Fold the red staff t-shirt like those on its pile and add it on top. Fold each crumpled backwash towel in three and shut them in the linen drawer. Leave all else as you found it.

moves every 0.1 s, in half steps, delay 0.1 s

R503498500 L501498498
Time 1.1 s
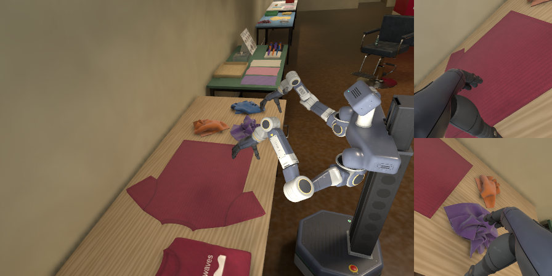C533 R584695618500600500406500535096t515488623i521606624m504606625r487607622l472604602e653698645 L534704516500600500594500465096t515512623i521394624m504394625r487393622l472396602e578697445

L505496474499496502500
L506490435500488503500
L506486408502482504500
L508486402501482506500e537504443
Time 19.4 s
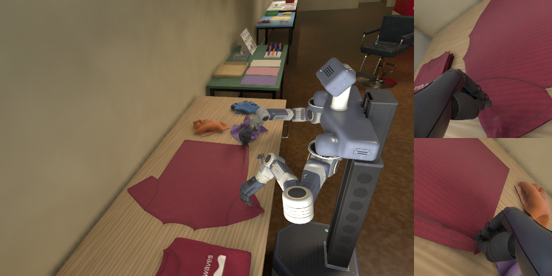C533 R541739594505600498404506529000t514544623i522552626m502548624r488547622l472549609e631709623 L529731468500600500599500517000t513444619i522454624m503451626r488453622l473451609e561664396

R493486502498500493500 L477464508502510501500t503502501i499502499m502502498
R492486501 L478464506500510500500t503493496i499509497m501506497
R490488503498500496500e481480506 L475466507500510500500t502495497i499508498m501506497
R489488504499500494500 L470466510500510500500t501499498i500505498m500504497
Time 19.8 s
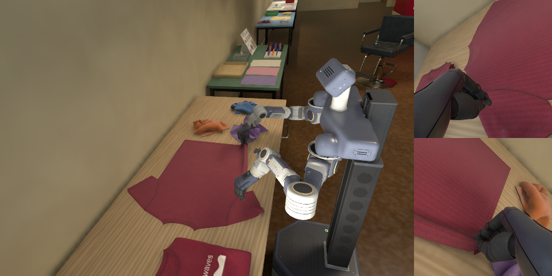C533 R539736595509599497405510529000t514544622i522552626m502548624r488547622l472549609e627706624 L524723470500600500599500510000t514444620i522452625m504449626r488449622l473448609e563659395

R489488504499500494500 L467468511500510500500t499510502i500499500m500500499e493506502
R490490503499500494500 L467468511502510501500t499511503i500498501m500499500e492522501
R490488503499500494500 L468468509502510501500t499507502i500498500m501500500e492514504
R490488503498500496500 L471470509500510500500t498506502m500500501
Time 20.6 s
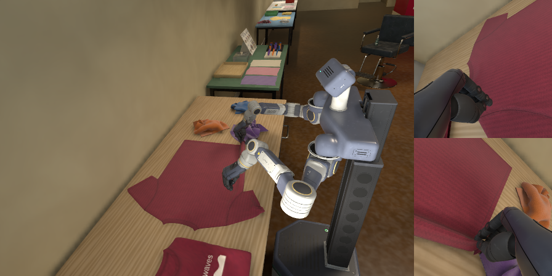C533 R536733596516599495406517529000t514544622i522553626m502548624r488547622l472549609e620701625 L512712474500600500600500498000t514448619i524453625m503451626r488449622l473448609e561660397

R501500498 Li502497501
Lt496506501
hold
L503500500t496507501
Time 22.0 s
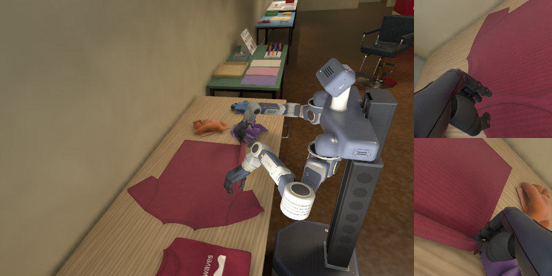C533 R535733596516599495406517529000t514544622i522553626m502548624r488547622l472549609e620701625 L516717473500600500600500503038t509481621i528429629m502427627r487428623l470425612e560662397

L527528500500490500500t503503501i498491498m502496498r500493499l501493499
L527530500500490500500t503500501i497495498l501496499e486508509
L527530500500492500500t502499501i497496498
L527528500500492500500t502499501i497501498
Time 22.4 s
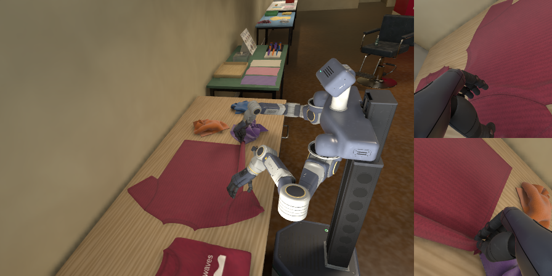C533 R535733596516599495406517529000t514544622i522553626m502548624r488547622l472549609e620701625 L522724474500600500599500511063t512492622i526414628m504415626r487416622l472413610e558664398

L527528500500490500500i498503499
L526528499500490500500i498503499
L526528502500492500500t501500501
L527528500498492499500
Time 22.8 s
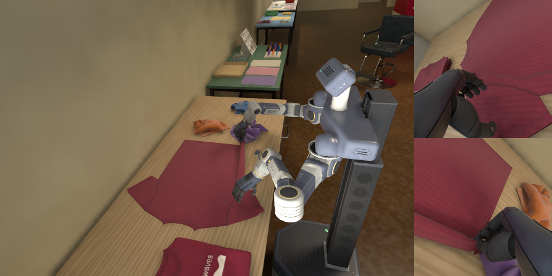C533 R535733596516599495406517529000t514544622i522553626m502548624r488547622l472549609e620701625 L528730474500600501598500518062t513492623i523415626m504415625r487415622l472413609e555668400

L522526501498492499500e481516516
L510524500500496500500t501499500i499500499e489508512
L503522500t501499500
L503520500
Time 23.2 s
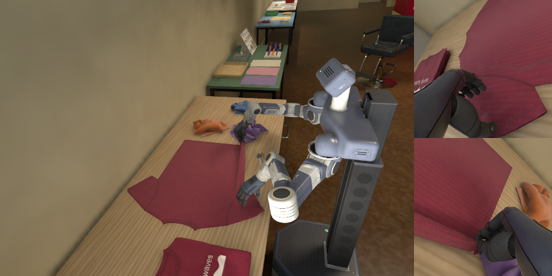C533 R535733596516599495406517529000t514544622i522553626m502548624r488547622l472549609e620701625 L531736474500600500597500522061t514492624i522415626m504415625r487415622l472413609e552672403

L503520500
L501520498
L501518498
L501512498
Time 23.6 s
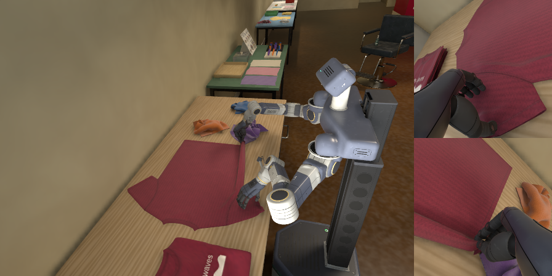C533 R535733596516599495406517529000t514544622i522553626m502548624r488547622l472549609e620701625 L532741474500600500598500522061t515491624i521415625m504415625r487415622l472413609e551674403

L503506500
L502506501
L500508500
L501508498
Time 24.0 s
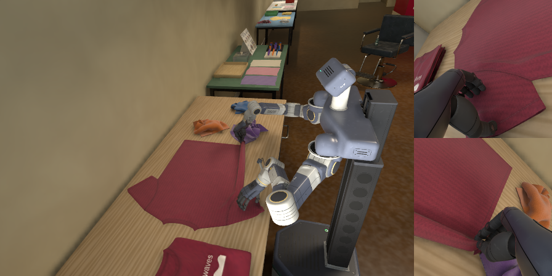C533 R535733596516599495406517529000t514544622i522553626m502548624r488547622l472549609e620701625 L532743474500600500598500522061t515491624i521415625m504415625r487415622l472413609e551676403

hold
L503504500
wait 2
L501504498t500494501i500506501m500505501r500505500l500504500
L498504499t500487500i500513500m500512500r500512500l500511500
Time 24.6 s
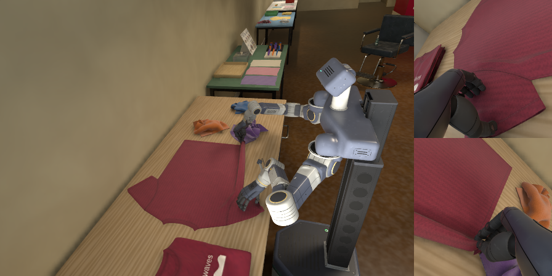C533 R536733596516599495406517529000t514544622i522553626m502548624r488547622l472549609e620701625 L531744474500600500598500522060t515491624i521415625m504416625r487415622l472413609e551676403

L497504498r500512500l500511500
L497504498t500489500i500512500m500512500r500512500l500510500
L497504498t501490500i500512500m500511500r500512500l500510500
L497504498t501491500i500511500m500511500r500505500l500511500
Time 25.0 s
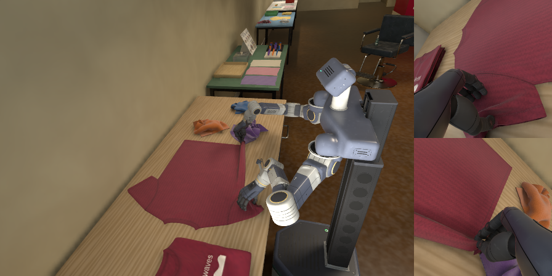C533 R536733596516599494406517529000t514544622i522553626m502548624r488547622l472549609e620701625 L530744474500600500597500522038t514480624i521427625m504427625r487428622l472425610e551676403

L498504496t500490500i500506500m500505500r500505500l500505500
L498504496t500496500i500504500m500504500r500503500l500504500
L497504498t500496500
L497504498t501486496i500509498m500504499r500508500l500507500e496494505
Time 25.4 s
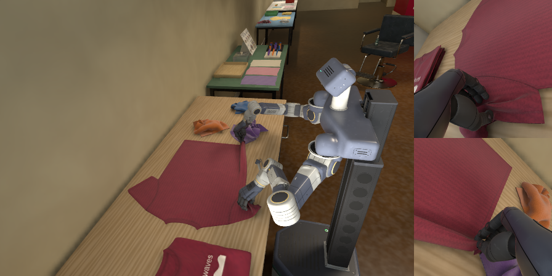C533 R536733596516599494406517529000t514544622i522553626m502548624r488547622l472549609e620701625 L529744474500600500598500522020t515471625i521437626m504436625r487435622l472434610e552676402

L497504498t503473490i499515495m500507498l500507500
L497504498t503474490i499515495m500507498r500507500l501506500
L497502498t501489496i499508497m500504499l501504499
L498502496t500495499i500505499m500502500r500503500
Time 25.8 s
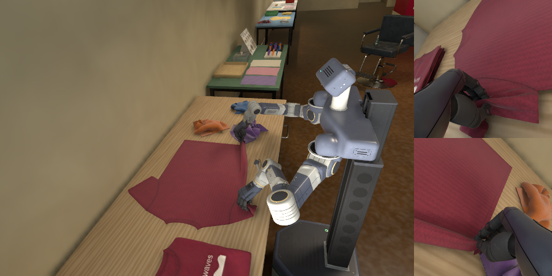C533 R535733596516599494406517529000t514544622i522553626m502548624r488547622l472549609e620701625 L528744473500600500597500522002t516459621i521444624m504442624r487443622l472441610e552675403

L500502497t500498499i500503499m500501500l500502500
Lt500500501i500503500r500502500l500502500
Lt500501501i500502500m500500501
Lt500502501i500501500
Lr500502500l500501500
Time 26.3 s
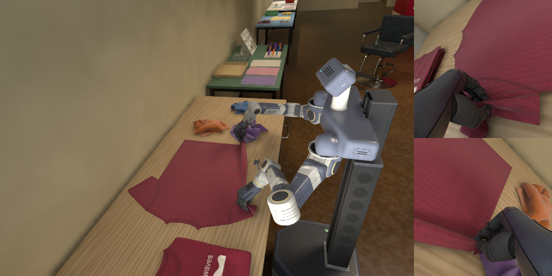C533 R536733596516599495406517529000t514544622i522553626m502548624r488547622l472549609e620701625 L527744473500600500597500522004t515463623i521445625m504443625r487447622l473445609e552675402

Ll500502500
hold
Lt500501500l500501500
Li500500501
hold
Lt500497500i500501500m500500501
L501504498t501491498i500504499m500502500
Lt501485495i500507497m500503498
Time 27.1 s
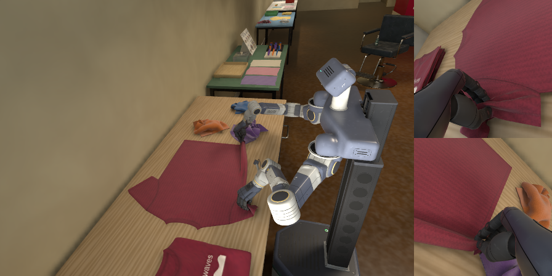C533 R536733596516599495406517529000t514544622i522553626m502548624r488547622l472549609e620701625 L527744473500600500597500522006t515465624i521445625m504443625r487448622l473447609e552675402

Lt501484494i500508497m500504498r500501500l500501500
L501504498t501485495
hold
hold
Lr500501500
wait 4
L496486499500504500500
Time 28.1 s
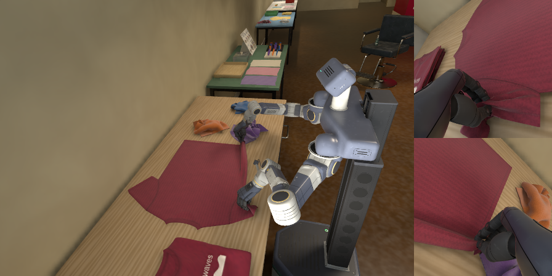C533 R536733596516599495406517529000t514544622i522553626m502548624r488547622l472549609e620701625 L527744473500600500597500522001t516462623i521446625m504445624r487449622l473448609e552675402

L492470501500508500500
L490462503500510500500i499509497m501503499
L493460502500510500500t501486495
L490462503500510500500l500501500e509466494
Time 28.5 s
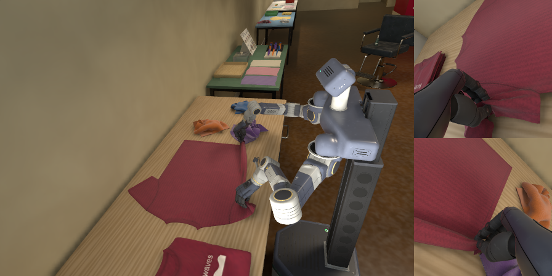C533 R535733596516599495406517529000t514544622i522553626m502548624r488547622l472549609e620701625 L525739473500600500598500517001t516462623i522445625m504445624r487450622l473448609e554671401

L484468505500510500500m500504499r500501499
L481470506500510500500
L484470505500510500500t501485495
L484470505502510501500
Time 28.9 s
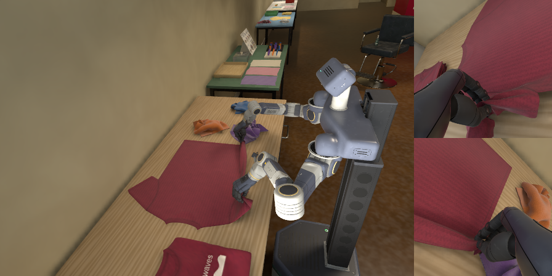C533 R535733596516599495406517529000t514544622i522553626m502548624r488547622l472549609e620701625 L522732474500600500600500510001t516462624i521445625m504446624r487450621l472449609e555665400

L484470505502510501500i499510497
L479472504500510500500t501485494r500501500l500501500
L475474507500510500500i499511496m500504498
L474474508500512500500t501484494
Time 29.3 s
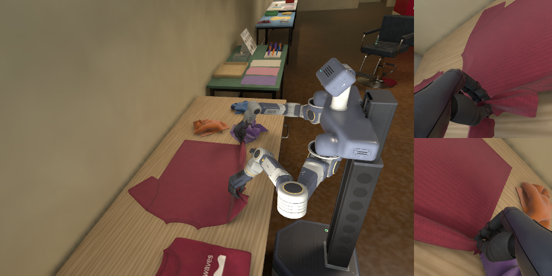C533 R536733596516599495406517529000t514544622i522553626m502548624r488547622l472549609e620701625 L518725476500600500600500502001t516461624i522445626m504446625r487451621l472449609e557662399

L474474508502512501500e502486504
L474474508502510501500
L477474508500510500500
L486484505
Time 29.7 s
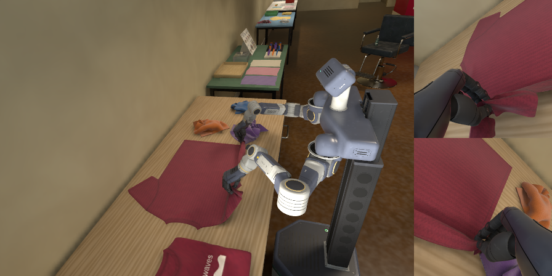C533 R535733596516599495406517529000t514544622i522553626m502548624r488547622l472549609e620701625 L511720478500600500600500494000t516461624i522446626m504446624r487452621l472450609e558659399

L497494500
hold
hold
hold
hold
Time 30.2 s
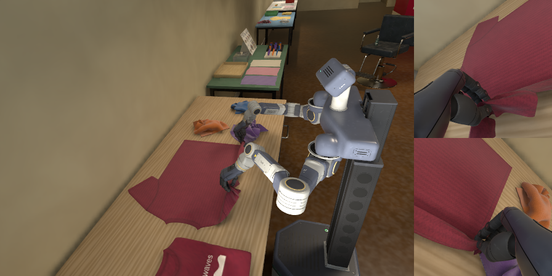C533 R535733596516599495406517529000t514544622i522553626m502548624r488547622l472549609e620701625 L510718478500600500600500491000t516461624i522446626m504446624r487452621l472450609e557659399

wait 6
R496494502 L488492503500504500500e492514504
R490488503498500499500 L474484508500506497500e483526510
R488486503500500497500 L470480510499506494500e480518513
R488488503 L470480510499508494500e483506512
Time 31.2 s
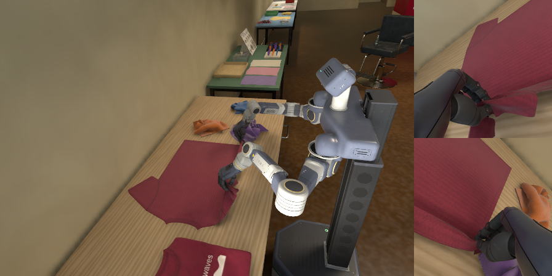C533 R534731596516598494406517529000t514545622i522553626m502548624r488547622l472549609e618700625 L507716479501600500599499489000t516461624i522446626m504446624r487452621l472450609e556662400

R488488503 L470480510500508497500e485496514
R489486504500500500500 L470482510500506497500
R486492505 L464490511500506497500
R481498506498500499500 L458498513500508497500
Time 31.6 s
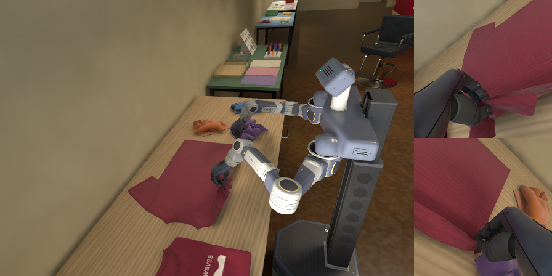C533 R531729597518598494406519528000t514545622i522553626m502548624r488547622l472549609e615697625 L500712481505600499599495484000t516461624i522446626m504446624r487452621l472450609e552662403

R480500507 L456504512499508494500
R481500506500500497500 L456504512499508494500
R481498506 L458502513500510497500e477502528
R481498506 L459504515500510497500
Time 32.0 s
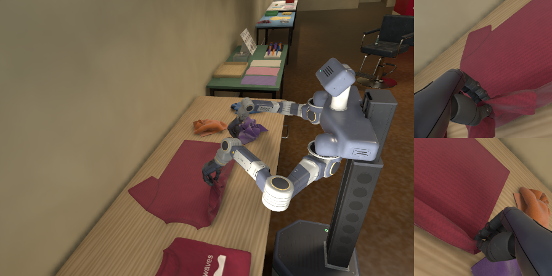C533 R527729599519598493406521528000t514545622i522553626m502548624r488547622l472549609e611696624 L490713484509600498597491478000t516461624i522446626m504446624r487452621l472450609e547664408

R484502505 L462510511500508497500
R485506506500500500500 L464518511498508496500
R485508504 L466522509498508496500
R485510504500500497500 L467522511500508497500
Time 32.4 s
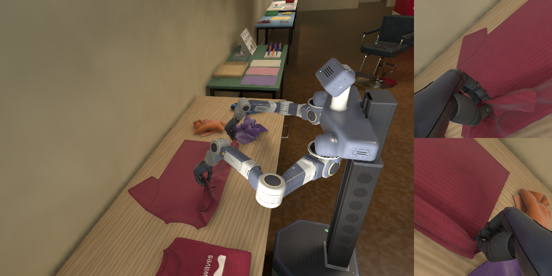C533 R522730600520598493406521528000t514545622i522553626m502548624r488547622l472549609e608696623 L481715487512599496595487471000t516461624i522446626m504447624r487452621l472450609e542666414

R485510504 L467522511500508497500
R484508505 L467522511498508496500
R485510506500502500500 L467528511496510495500e481512536
R486514505e485496494 L467534511498510496500
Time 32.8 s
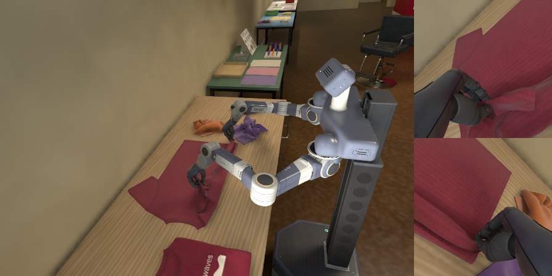C533 R519732601522597493407523528000t514545622i522553626m502548624r488547622l472549609e605695622 L473721490515599495592484466000t516461624i522446626m504447624r487452621l472450609e538670421

R485516504500500497500 L467536511499510494500
R485516504 L468540509498510493500
R488520503 L474544508498510496500
R492520504500500500500 L481544508498510496500
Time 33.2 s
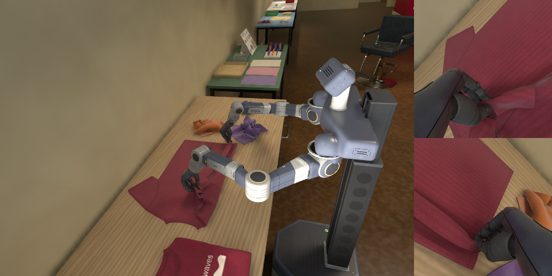C533 R515735602523597493407524528000t514545622i522553626m502548624r488547622l472549609e602695620 L465729492520598491588478459000t516461624i522446626m504447624r487452621l472450609e534674429

R495520504498500499500 L485544506498510496500
R493518502 L486540505497510498500
R496510499 L492524501498506499500
R501504498501500498500
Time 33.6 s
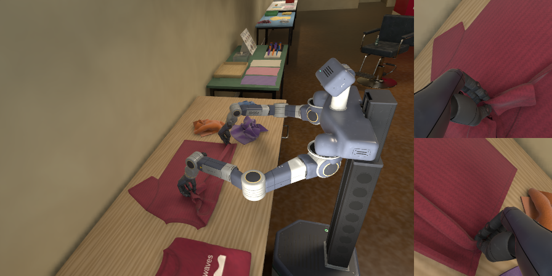C533 R513740603524597492407525528000t514545622i522553626m502548624r488547622l472549609e600697619 L461739493522597488584474452000t517461624i522446626m504447624r487452621l472450609e532679436

L503500500
hold
hold
L503498500
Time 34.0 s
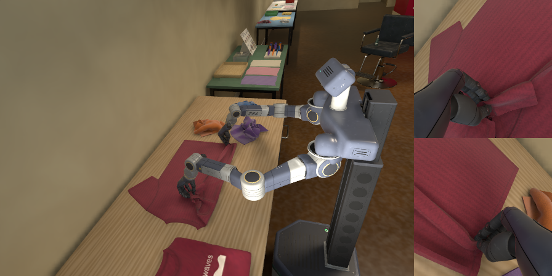C533 R513741603525597492408526528000t514545622i522553626m502548624r488547622l472549609e600697619 L461740493522597487584474452000t517461624i522446626m504447624r487452621l472450609e532680437

Rt506535479 Lt500485494m500503499
R500498500t504523488i497482492m502497497r499507501l499506501 L500498500t500492497i499504498m500498500r500494501l499495501
R497498500t502497499i499505500m501513501r498516501l498515501 L499498502t499507500i499491500m500488501r500485501l498487501
R497498500t501478502i499517499m501521501r499523500l500521500 L498498503t499517501i499483500m500486501r500482501l499480501
R497498500t501474502i499519498m501522501r500517499l501519499 Lt499519501i500483500m500483501r500481500
R497498500t500475502i499518498m501516500r502509499 L499498502m500490500
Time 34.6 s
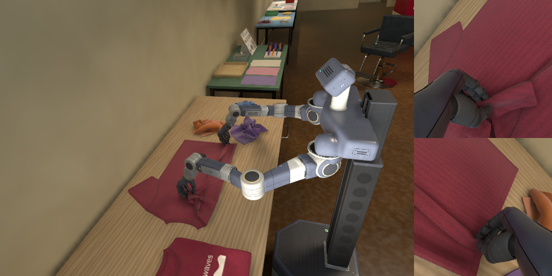C533 R512741603525597492408526528002t515541622i522558626m503558625r486561623l470562610e599697619 L460740494522597487584474452014t516466624i521438626m504437625r487439622l471438610e531680438

R497498500t500490500i500507499m501507500r501506499l501506499 L499498502t499505500i500496500l502493499
R497498500t500498500i500501500m500502500l501503500 L499498502t500501500
R499498502t500502500r500503500 L499498502
R499498502 L499498502
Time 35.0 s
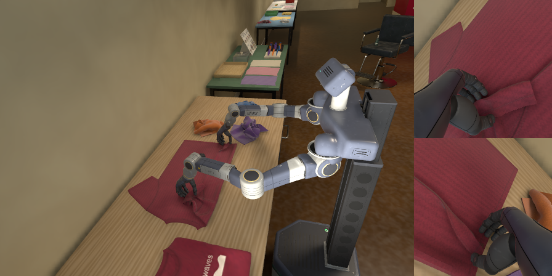C533 R511741603525597492408526528039t515519624i521574625m504573625r487572621l472574609e599696618 L459740494522597488584474452037t515479625i521427626m504428625r487427622l472426610e531680439

R497498500 L499498502
R497500500 L497498500
R499500502 L497498500
R500498500
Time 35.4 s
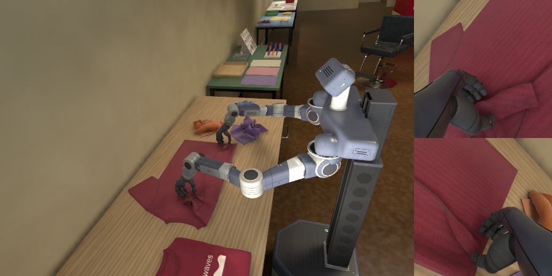C533 R510741604525597492408526528037t515521624i521573625m504573625r487573622l473575609e598696618 L458740495522597488584474452037t515479625i521427626m504428625r487427622l473425609e531680440

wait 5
L503498500
hold
hold
R508500496503500512500 L513498500506500509500
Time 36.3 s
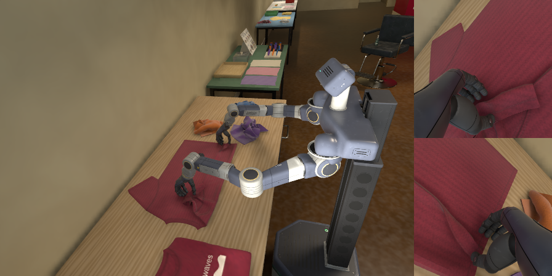C533 R510741604525597492408526528037t515521624i521573625m504573625r487573622l473575609e598696618 L458740495522597488584474452037t515479625i521427626m504428625r487427622l473425609e531680441

R513498492506500522500 L522498501510500520500
R517496490508500526500e546524515 L527498500512500524500e521508436
R516496489508500526500e546524512 L526498502515500524500e523508442
R516500489508500526500e545530506 L525502503515500524500e524514448
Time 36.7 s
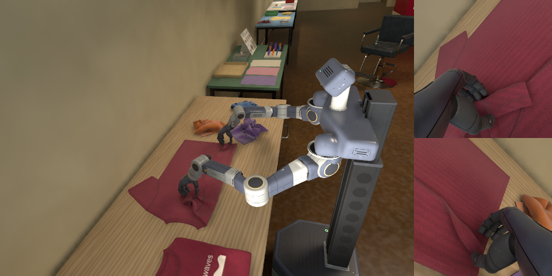C533 R512740603509600497405510529037t515521624i521573625m504573625r487573622l473575609e605700620 L462740495508600495586490450037t515479625i521427626m504427625r487427622l473425609e534681430

R513502492508500526500e543532502 L522504504513500522500
R506508495507500525500e535532496 L512508504513500522500
R498512499504500521500 L499512504511500518500
R488510503503500512500 L484510511507500510500
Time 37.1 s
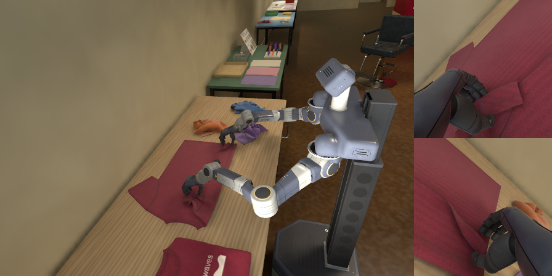C533 R512742601490599503405490529037t515521624i521573625m504573625r487573622l473575609e615707621 L464741497491599505586510450037t515479625i521427626m504427625r487427622l473425609e539685420

R478504506 L471502516
R473500510 L467500518
R471500509 L467500518t500499500
R474500508 L470500517
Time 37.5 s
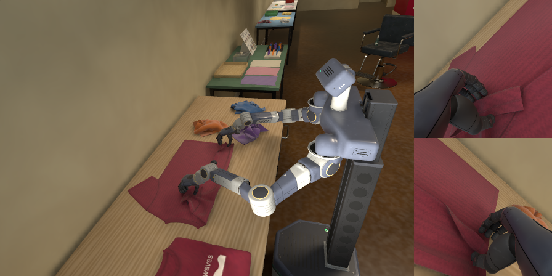C533 R507742603487599504405486529038t515521624i521573625m504573625r487573622l473575609e613708620 L458742500489599507586513451037t515480625i521427626m504427625r487427622l473425609e538687423

R474500508 L468500516
R473500510 L468500516e483498540
R471502509 L467500518t500498499e485494541
R472502507t499501500 L467500518
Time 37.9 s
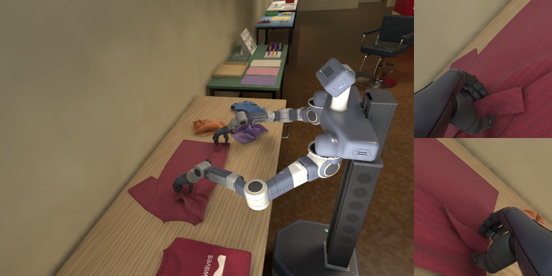C533 R501742605487599504405487529038t515520624i521573625m504573625r487573622l473575609e608707619 L450742504489599507586513451038t515480625i521427626m504427625r487427622l473425609e535687431

R474500508t499501501 L468500519t500498499
R474500508e476486495 L468500519t500498500
R473498510 L471496516
R477480510502500504500t500502500 L485476504502496504500
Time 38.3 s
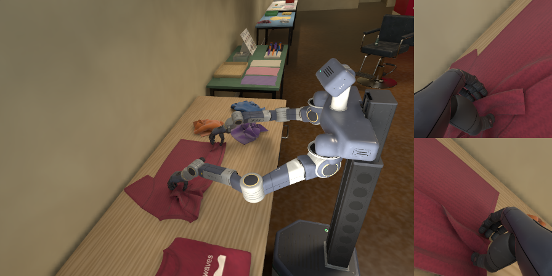C533 R495742607487599504405487529038t514520625i521573625m504573625r487573622l473575609e603704617 L443742508489599507586513450036t515479624i521427626m504427625r487427622l473425609e532687441

R484458508502500507500 L499456492502490507500
R488444509502500507500 L506444485502488507500t500501500
R490442507502500507500t501500499 L509442484504488505500
R486444509502500507500e486472505 L509444484504488505500e503466480
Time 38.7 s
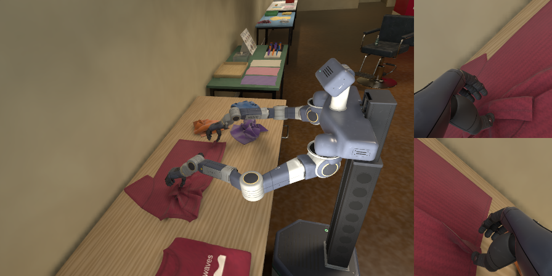C533 R490734609484599505406483529036t514522625i521573625m504573625r487573622l473575609e600701618 L442733507484598508588517457035t515478624i521427626m504427625r487427622l473425609e531684439

R487450508501500506500e488472503 L507450488501488506500
R492470504t500499500 L505468494502492504500
hold
R501498498 L501500498500500500500
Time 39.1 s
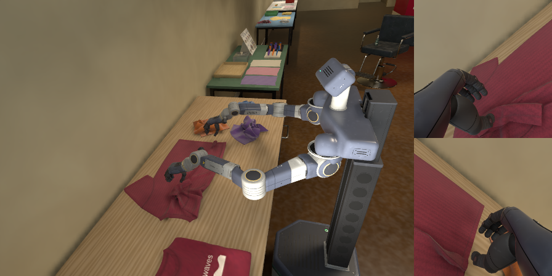C533 R488725611481598506406480529037t515521624i521573625m504573625r487573622l473575609e598695618 L443725505481598508591521464036t515479624i521427626m504427625r487427622l473425609e532677435

hold
R503498500
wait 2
R504498498
hold
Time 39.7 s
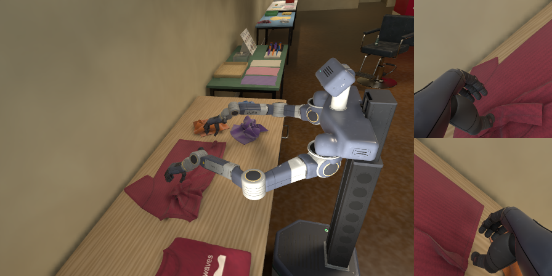C533 R488725611480598506406480529037t515521624i521573625m504573625r487573622l473575609e598696618 L442725505481598508591521463036t515479624i521427626m504427625r487427622l473425609e532677435

R503500500
hold
hold
R513504492500500497500t500504500i500496500m500496500r500495500l500496500 L519504472498498496500t500496500i500506499m500505500r500506500l500504500
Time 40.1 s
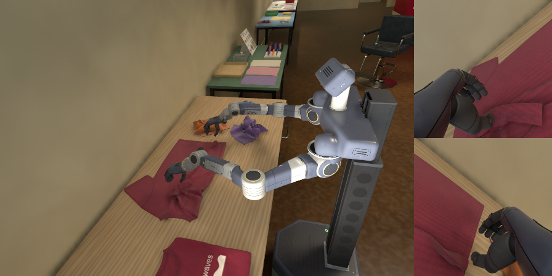C533 R488725611480598505406480529037t515521624i521573625m504573625r487573622l473575609e599696618 L442725505481598508591521463036t515479624i521427626m504427625r487427622l473425609e532677435

R525508486498500493500 L533510442497496490500
R529510484497500490500t500504500i500496500m500495500r500495500l500496500 L538510429497496490500t500496500i500506500r500506500l500504500
R529510484497500488500t500504500i500496500m500495500r500496500l500495500 L537510430497496490500t500496500i500504500m500504500r500504500l500504500
R528512486497500488500i500496500r500497500 L536512432496496489500l500504500
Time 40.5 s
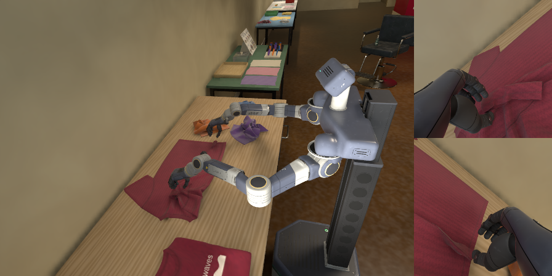C533 R493727608486599504405485529029t515525624i521569625m504568625r487568622l473571609e600697619 L449727493486599506593515465027t515475624i521433625m504432625r487433622l473429609e535678426

R527512487497500490500t500503500m500497500 L536514435497496488500t500501500i500501500m501500500e525498456
R527514487497500490500t500508498i500496499 L536512435497496488500t500496499i500503499m500501499e527496457
R529512484496500489500t500502500i500499500 L536512432496496489500t500498500i500500501m500501500e528498459
R529512484496500489500t500507498i500497499m500498499 L536512432496496489500t500495499i500502500e525498463
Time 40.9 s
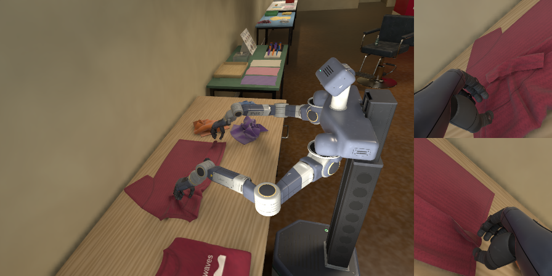C533 R499731605494600502405494529019t515531623i521564625m504565625r487566622l473567610e601697619 L457730478494600503595506468022t515472624i521436625m504434625r487435622l473432609e541677415

R525512486497500490500t500497501i500501501m500500501e500498503 L534510438496496489500t501491498i500504499m500503500
R516506492498500493500t500505499i500498500m500498500 L523506462t500501501i500499500m500500501
Rt501510497i500495499m500497499
Rt500497501i500501500m500501500
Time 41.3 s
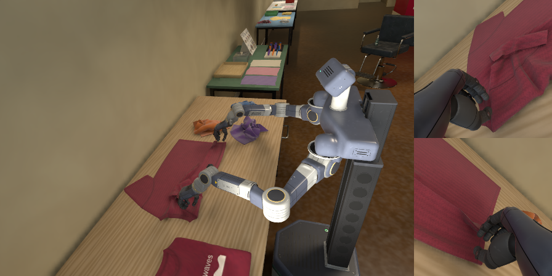C533 R503732602500600499404500529016t515533623i521563625m504564625r487565622l473567610e602697620 L462733467500600500595500470016t516468623i521438625m504436625r487435622l473432609e547676407

Li500499500
hold
Rm500501500 L501496498500498500500
R502504501 L503502500
